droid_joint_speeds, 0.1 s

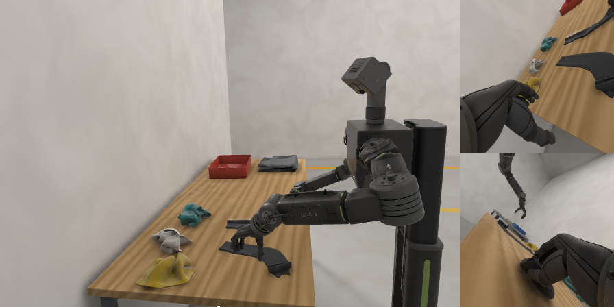R joints -15 50 -7 86 143 -63 -111, 379 -280 26, 30 64 -71, 30 64 71, 13, tips 12 27 104, 18 52 106, 4 52 105, -11 51 102, -24 53 92. L joints 62 89 -76 112 96 -36 -18, 459 354 162, 7 -5 -100, -82 57 -8, 66, tips 12 0 104, 18 -78 105, 4 -79 105, -11 -79 102, -23 -80 90. Torso joints 752. Base. Camera 302 1256 676, 21 -95 -22, -98 -20 -6

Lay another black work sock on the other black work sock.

[-0.03, 0.04, 0.05, -0.01, 0.03, -0.05, 0.01, 0.75, -0.004, 0.039, -0.005, -0.001, -0.031, 0.005, 0.001, -0.034, 0.003, 0.000, -0.019, 0.003, 0.014, -0.018, 0.005, 0.00, 0.00, 0.00, 0.00, 0.00, 0.00, 0.00, 0.18, 0.000, 0.000, 0.000, 0.000, 0.000, 0.000, 0.000, 0.000, 0.000, 0.000, 0.000, 0.000, 0.000, 0.000, 0.000, 0.000, 0.000, 0.000, 0.00]
